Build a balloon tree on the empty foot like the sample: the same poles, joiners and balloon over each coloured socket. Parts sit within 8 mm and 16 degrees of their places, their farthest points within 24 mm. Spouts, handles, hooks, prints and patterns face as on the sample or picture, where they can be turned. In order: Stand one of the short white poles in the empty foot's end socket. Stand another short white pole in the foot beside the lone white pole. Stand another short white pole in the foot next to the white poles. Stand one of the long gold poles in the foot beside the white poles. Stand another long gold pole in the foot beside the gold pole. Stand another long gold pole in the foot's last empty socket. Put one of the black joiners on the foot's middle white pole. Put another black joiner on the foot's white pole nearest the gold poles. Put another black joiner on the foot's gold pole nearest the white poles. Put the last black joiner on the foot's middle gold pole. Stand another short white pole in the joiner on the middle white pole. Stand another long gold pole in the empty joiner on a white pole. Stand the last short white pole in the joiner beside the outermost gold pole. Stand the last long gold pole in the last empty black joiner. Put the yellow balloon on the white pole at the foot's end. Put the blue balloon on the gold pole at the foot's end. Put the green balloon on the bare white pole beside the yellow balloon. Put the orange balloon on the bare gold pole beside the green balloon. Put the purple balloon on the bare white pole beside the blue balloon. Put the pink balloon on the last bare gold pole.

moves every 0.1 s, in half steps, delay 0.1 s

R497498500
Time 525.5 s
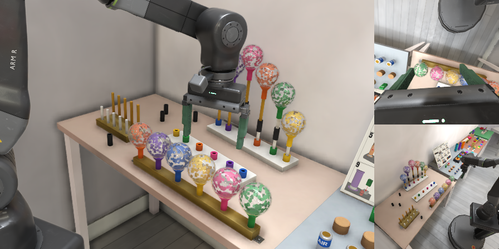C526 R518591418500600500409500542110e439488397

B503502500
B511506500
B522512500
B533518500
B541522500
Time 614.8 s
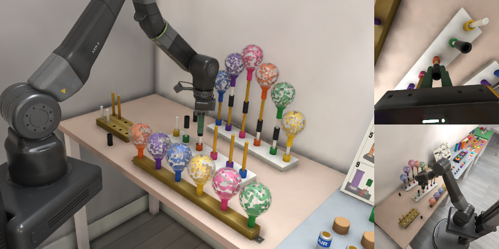C526 R519642530500600500508500600018e463515502

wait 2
R497500500
R497490500
R497474500
R487460496
R469452496501498499500
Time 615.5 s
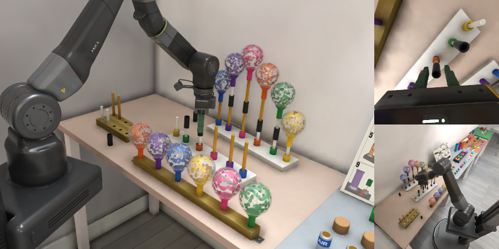C526 R519639530499600500508500600037e462513501

R442460496500496500500
R412482499500494500500
R397504504500494500504
R391512510500494500500
R392518516500494500509
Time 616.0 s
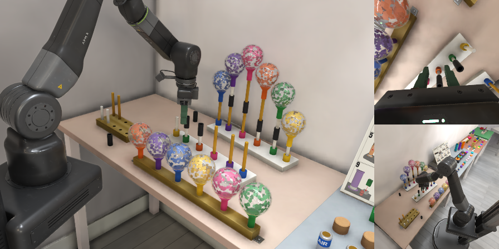C526 R501632530500600500504500600037e449504498

R393520520500494500500
R395522521501494501504
R396524520501494501500
R396526520500494500500
R396526520500494500500
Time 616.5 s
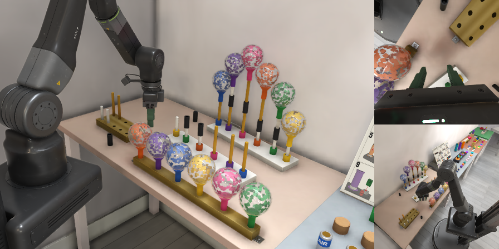C526 R472638536500600500499500600050e435501503

R396526520500494503500
R398526521500494503500
R406526518501494501500
R420524514501494501500
R442522510
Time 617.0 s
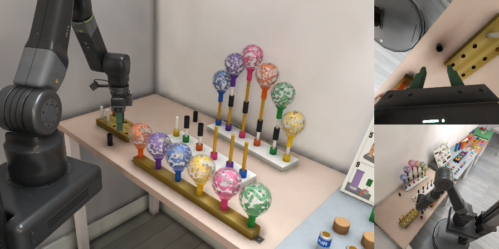C526 R444646541500600500493500600050e420503512

R465522506500498500500
R485518502
R494508500
hold
hold
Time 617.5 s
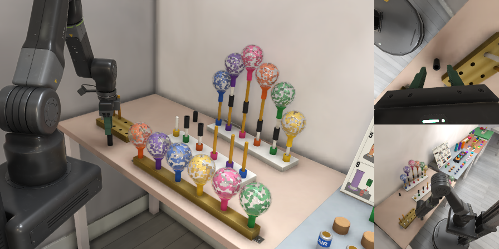C526 R435651543500600500491500600050e415506517

hold
hold
R503498497
hold
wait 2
R501512499
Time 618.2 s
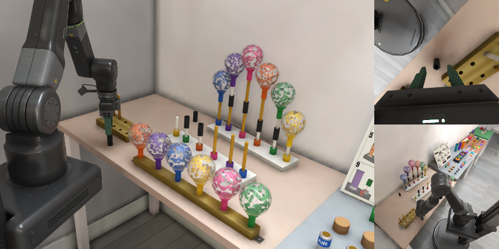C526 R435651543500600500491500600050e415506517

R501524499
R501536499
R500542497
R499536499
R499526499
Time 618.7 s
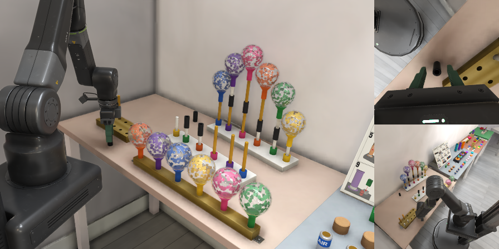C526 R436660543500600500491500600050e416512524

R500512497
R501502499
hold
hold
R499500499500500500460
R499500499500500500460
